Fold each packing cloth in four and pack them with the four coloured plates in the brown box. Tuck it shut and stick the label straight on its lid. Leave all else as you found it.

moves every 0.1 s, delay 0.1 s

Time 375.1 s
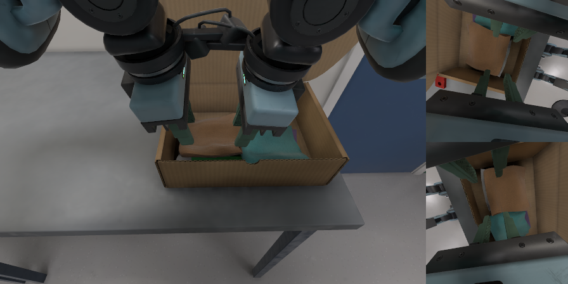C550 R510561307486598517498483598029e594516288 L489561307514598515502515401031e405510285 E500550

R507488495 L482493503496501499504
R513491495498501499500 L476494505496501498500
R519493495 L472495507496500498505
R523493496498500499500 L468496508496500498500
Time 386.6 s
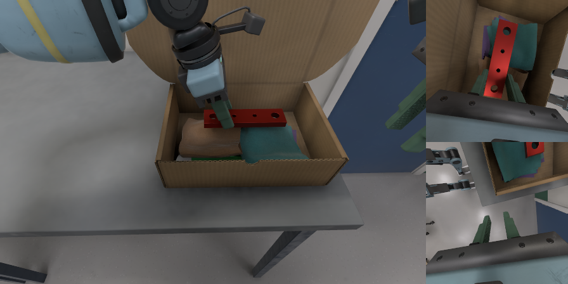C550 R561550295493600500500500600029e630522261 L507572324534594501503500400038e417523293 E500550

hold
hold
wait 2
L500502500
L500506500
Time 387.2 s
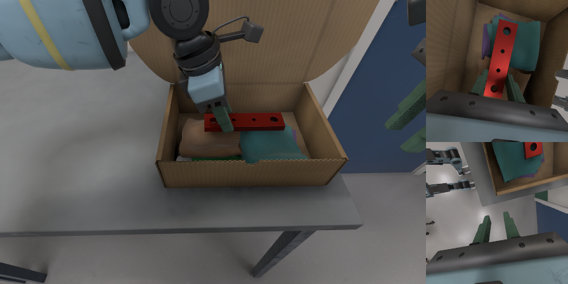C550 R561550295493600500500500600029e630522261 L507573324534594501503500400038e416524293 E500550

L500508500
L499507501
L499504501
hold
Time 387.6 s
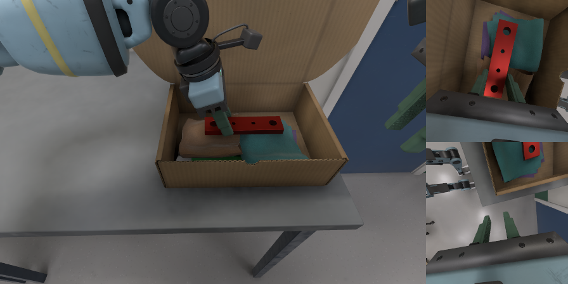C550 R561550295493600500500500600029e630522261 L507576324535594501503500400038e416525294 E500550

hold
hold
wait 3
L500500500500500500513
hold
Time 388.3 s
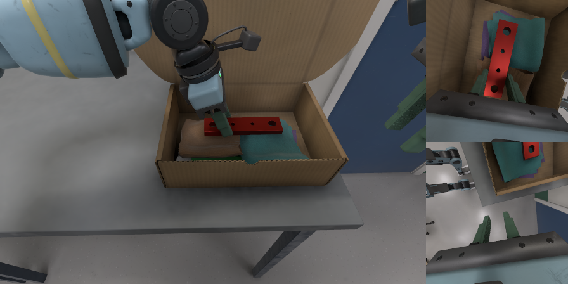C550 R561550295493600500500500600029e630522261 L507576324535594501503500400041e416526294 E500550

hold
hold
hold
L499495499
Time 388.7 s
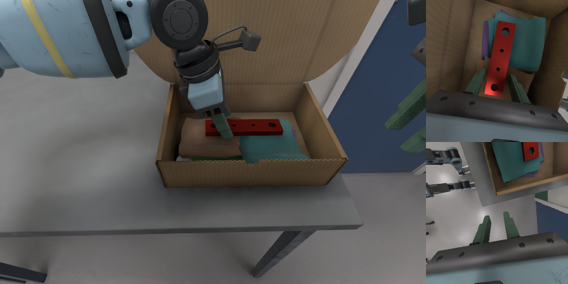C550 R561550295493600500500500600029e630522261 L507576324535594501503500400051e416526294 E500550

L496488498
L491479497500500501500
L485473495
L479469493500500502500e485482491
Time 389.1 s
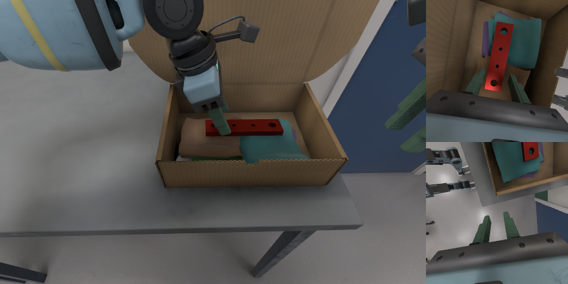C550 R561550295493600500500500600029e630522261 L505571324534594501503500400051e415523293 E500550

L474470493500500503500e483480489
L471480493500499503500
L468490494499498503500
L465497495499498504500
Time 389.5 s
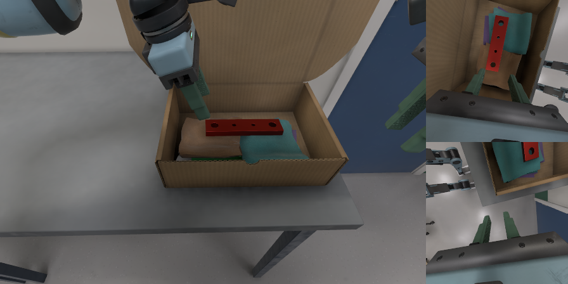C550 R561550295493600500500500600029e630522261 L494559321531595502504500400051e407516288 E500550

L463498496499497504500
L461499496500496504500e472498484
L459499496500496504500e473498483
L459500496499496504500e474500483
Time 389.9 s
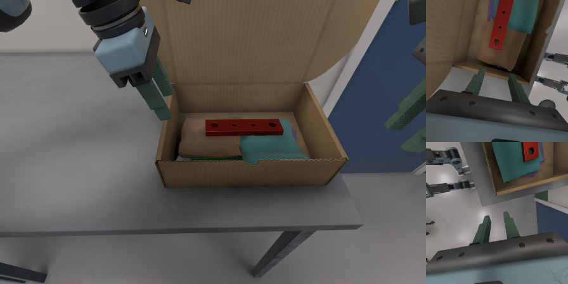C550 R561550295493600500500500600029e630522261 L476558318525597503509500400051e392516280 E500550

L458500496499497504500e474502482
L458500496500497504500e474502480
L459500495499496504503e477503481
L460500494499495503500e478503480
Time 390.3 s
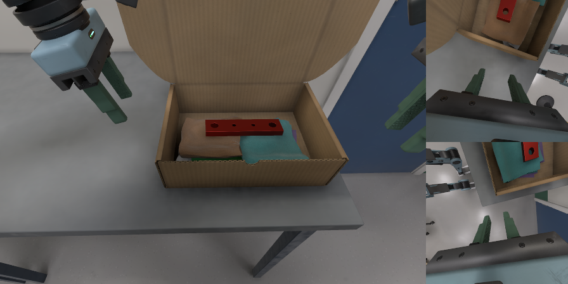C550 R561550295493600500500500600029e630522261 L460558317520598503514500401051e384517274 E500550

L460501494499493503500
L461501494499492503500
L462502494499492503503
L462503494499492503500
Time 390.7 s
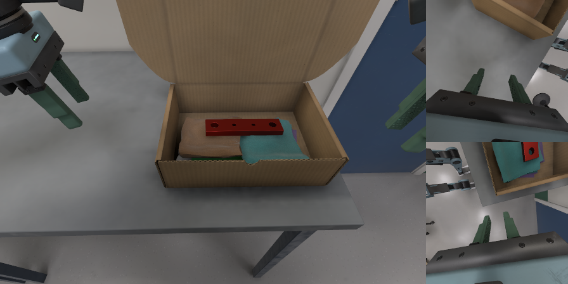C550 R561550295493600500500500600029e630522261 L442558314516599503524500403054e374519265 E500550

L461504493499492503500
L461504493499492503500e484505477
L461504494499492503504
L463504494499492503500
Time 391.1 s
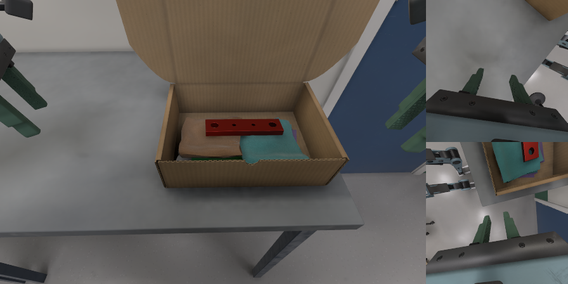C550 R561550295493600500500500600029e630522261 L425560311511599504535500406057e366522255 E500550

L465505494499492503500
L474504496499494502500
L484502497499497501500
L493501499500499501500
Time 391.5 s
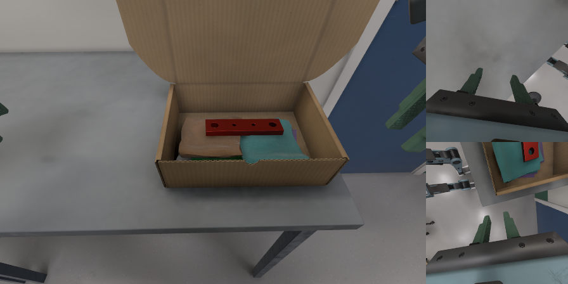C550 R561550295493600500500500600029e630522261 L411561309507600503545500411061e361526247 E500550

hold
L500500500
hold
E500498
E500482
E500453
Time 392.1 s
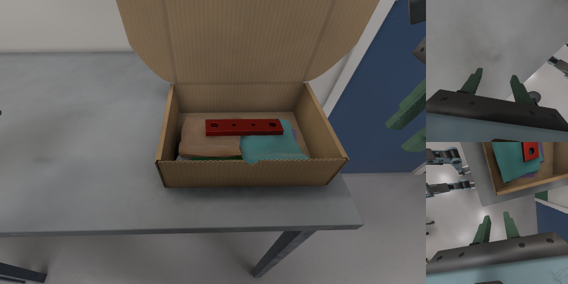C550 R561550295493600500500500600029e630522261 L409562308506600503546500411061e361526246 E500550

E500419
E500392
E500380
E500387
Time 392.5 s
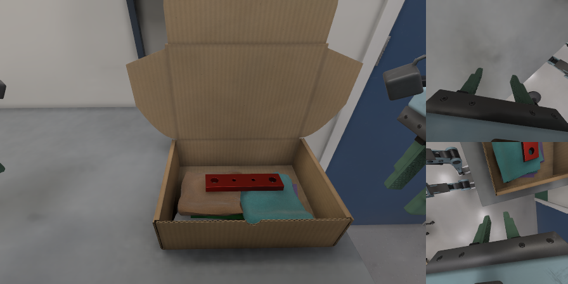C534 R561556292493600500501500600029e630528257 L409568306506600503546500411061e361532243 E500534

E500411
E500446
hold
hold
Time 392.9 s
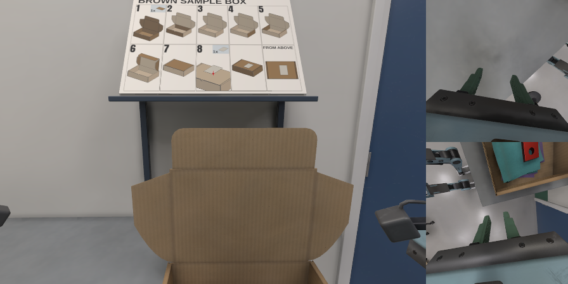C510 R562566290493600500501500600029e630538256 L409578305506600503545500411061e361542243 E500510

hold
hold
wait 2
E500503
E500521
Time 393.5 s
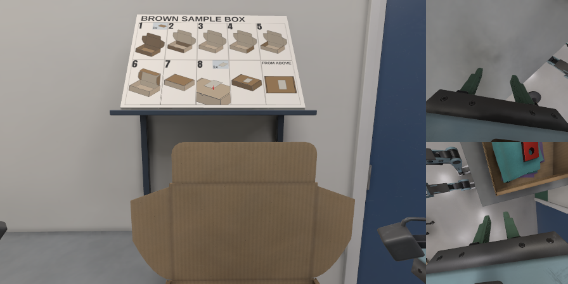C508 R562567290493600500501500600029e630539256 L409578305506600503545500411061e361543243 E500508

E500551
E500580
E500594
E500587
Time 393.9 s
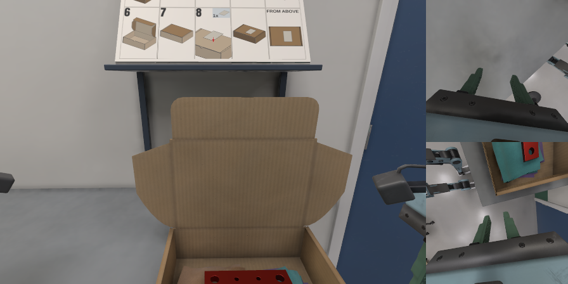C524 R562560291493600500501500600029e630532256 L409572305506600503546500411061e361536243 E500524

E500560
hold
hold
hold
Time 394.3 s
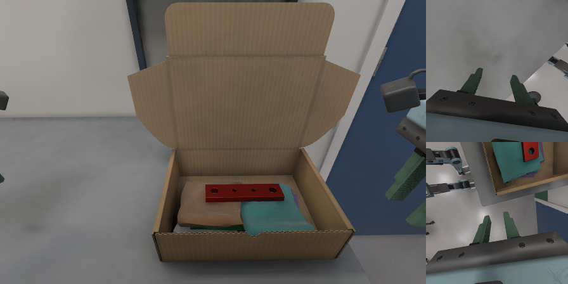C535 R561555292493600500501500600029e630527258 L409567306506600503546500411061e361532244 E500536

hold
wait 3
B501502497
B502505492
B504510485
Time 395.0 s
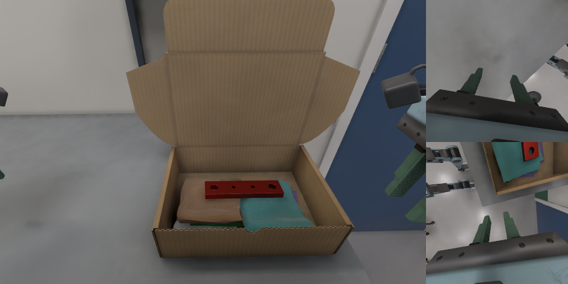C536 R561555292493600500501500600029e629527258 L409567306506600503546500411061e361531243 E500536

B506515479
B507520472
B509524466
B511527461
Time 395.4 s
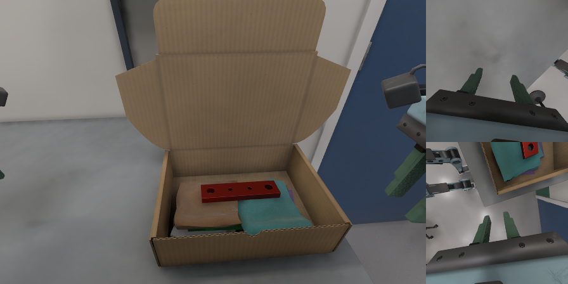C536 R561555292493600500501500600029e630527259 L409567306506600503546500411061e361531241 E500536

B512530457
B513532453
B514534450
B515536448
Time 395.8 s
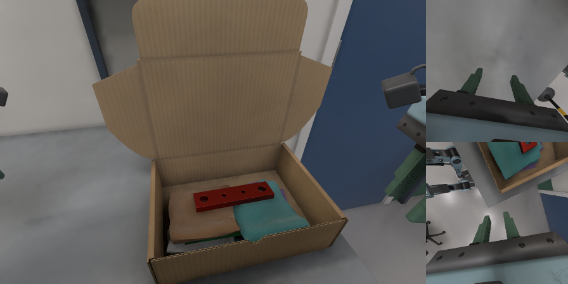C536 R561555292493600501501499600029e630527258 L409567306506600503546500411061e361531244 E500536

B515537447
B515537446
B515536446
B514535448
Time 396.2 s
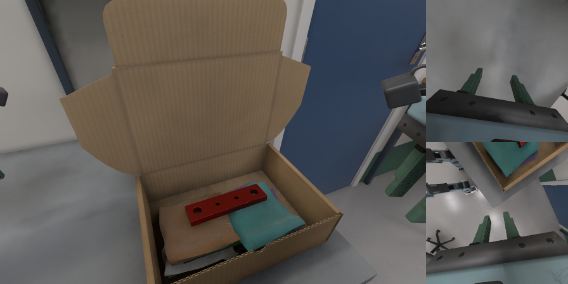C536 R561555292493600501501499600029e630527258 L409567306506600503546500411061e361531244 E500536

B513533452
B513531455
B512528458
B510526462
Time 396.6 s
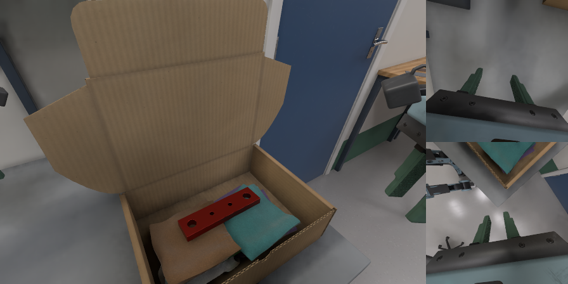C536 R561555292493600501501499600029e630527259 L409567306506600503546500411061e362531241 E500536

B508522468
B507518474
B505513481
B503509487
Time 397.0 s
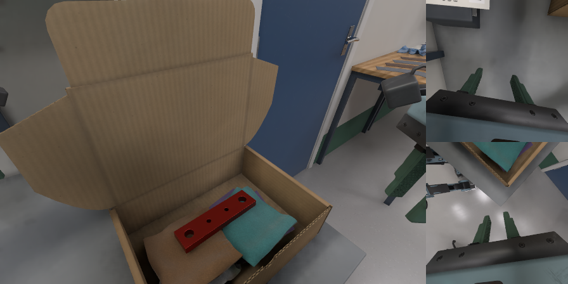C536 R561555292493600501501500600029e630527259 L409567306506600503546500411061e361531242 E500536

B502504494
hold
hold
hold
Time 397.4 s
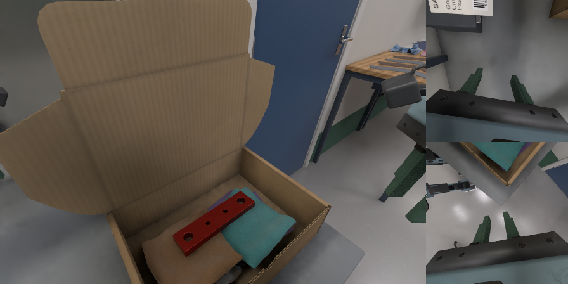C536 R561555292493600500501500600029e630527258 L409567306506600503546500411061e361531244 E500536

hold
L502500504500499500500
L506500510500498500500
L512500519501496499500
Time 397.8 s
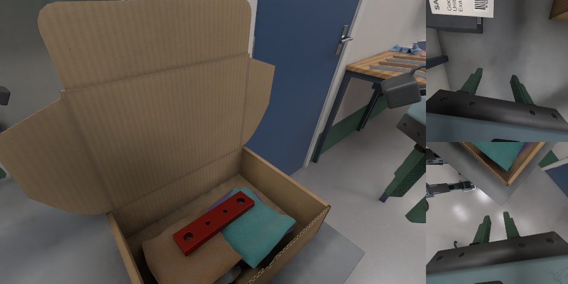C536 R561555292493600500501500600029e630527258 L410567307506600503547500412061e361531244 E500536

L517500525501495499500
L519501529501494499500
L521501530502494499500
L522500530502494499500
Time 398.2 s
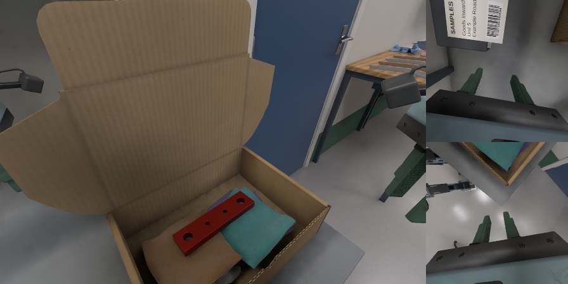C536 R561555292493600500501500600029e630527258 L417567318507600505554500416061e366529253 E500536

L522500529501494500500e520491524
L522501529501494500500
L523501528502494500497
L523502527501494500500
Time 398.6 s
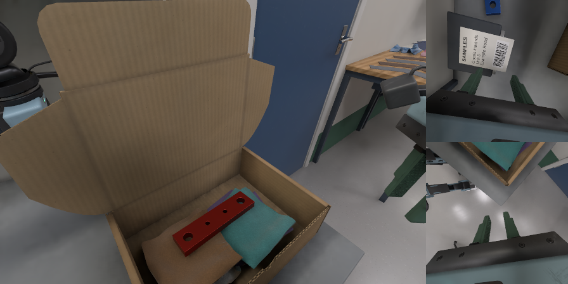C536 R561555292493600500501500600029e630527258 L427568331507599507561502421061e375526265 E500536

L523501527501494500500
L524501527501494500500
L524501527501494500500
L523502526501495500500e529496519
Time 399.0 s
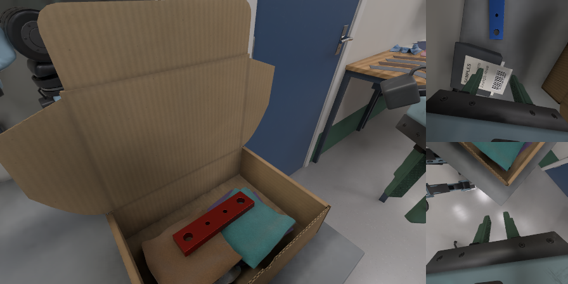C536 R561555292493600500501500600029e630527258 L437568343506599509568502427058e386525275 E500536

L522502524501495500500e528496516
L516501517501496500497
L510500511
L505500505501499500500
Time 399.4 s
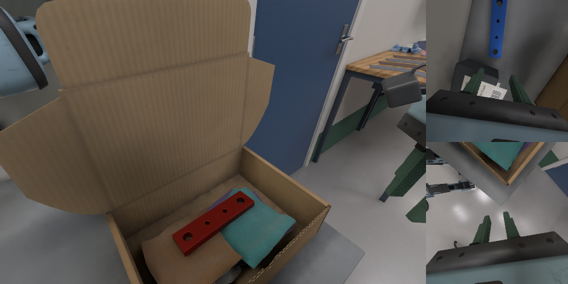C536 R561555292493600500501500600029e630527258 L445568351505599510573503431055e398524282 E500536

hold
hold
hold
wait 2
L501501503
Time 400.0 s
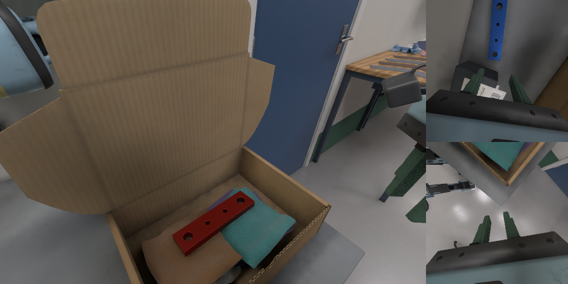C536 R561555292493600500501500600029e630527258 L446568352505599511573504432055e400524283 E500536

L503503507499499501500
L507506511499497501500
L509508515500497501500
L510510516500497501500
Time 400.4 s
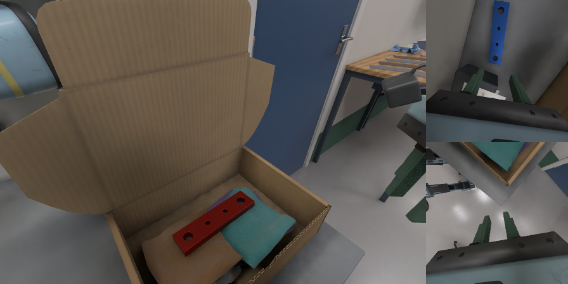C536 R561555292493600500501500600029e630527258 L448570356504599510575504434055e403524285 E500536

L509511515500496501500
L508513515500496501500
L507514514500496501500
L506515512500497501500
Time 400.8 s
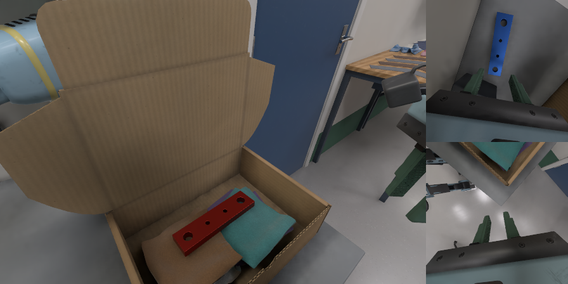C536 R561555292493600500501500600029e630527258 L452576363502600510579504439055e414528290 E500536

L505516512500497500500
L505518511500498500500
L504519509
L502519505501499500500
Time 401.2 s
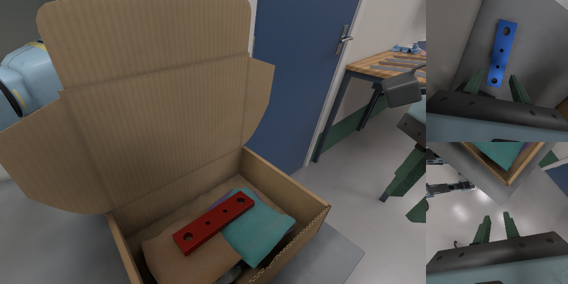C536 R561555292493600500501500600029e630527258 L454584368501600509580505441055e421533292 E500536

L501518502e499507501
L500514501e499503500
L500509500
L500505500
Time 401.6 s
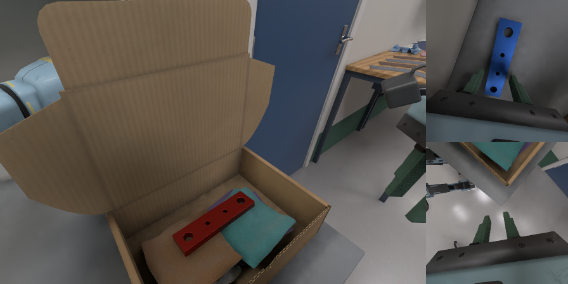C536 R561555292493600500501500600029e630527258 L455590368501599510581505441055e421535293 E500536

hold
hold
hold
L500499500500500500460
L500499500500500500460
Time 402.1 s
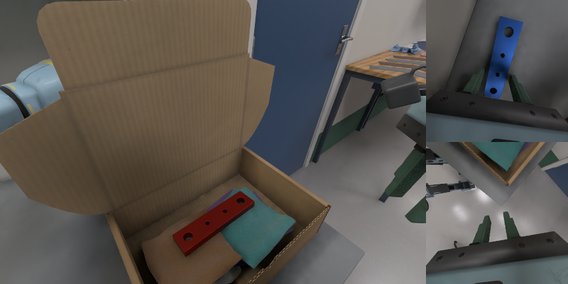C536 R561555292493600500501500600029e630527258 L455591368501599510581505441055e421536293 E500536

L500500500500500500460
L500500500500500500461
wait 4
L500496500
L501490499
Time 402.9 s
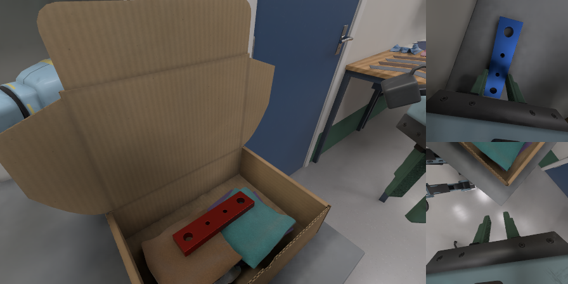C536 R561555292493600500501500600029e630527258 L455591368501599510581505441038e421535293 E500536

L502480498
L502472496500501500500
L502466493500503500500
L501464491500504500500
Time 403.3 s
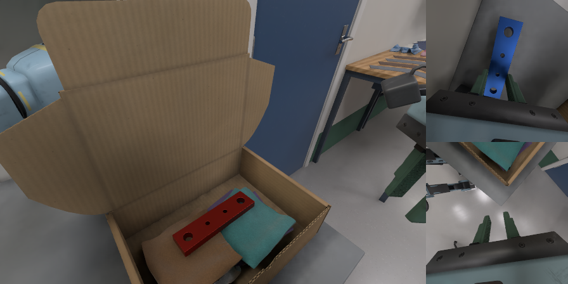C536 R561555292493600500501500600029e630527258 L455582367501600510580505440038e421532292 E500536

L500468488500505500500
L498475485500506500500e486483493
L494484483500505500500
L490492482499505500500
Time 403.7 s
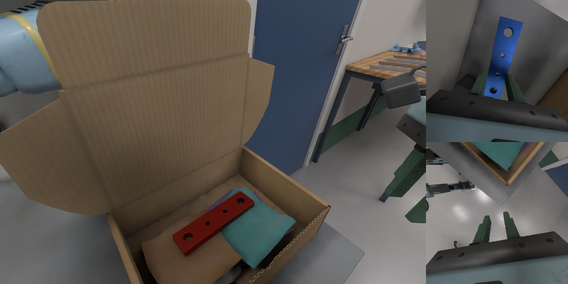C536 R561555292493600500500500600029e630527258 L454568360502599510575505434038e414524289 E500536

L487496480499505500500
L484497478500505500500
L480497475500505500500
L478497474500505500500
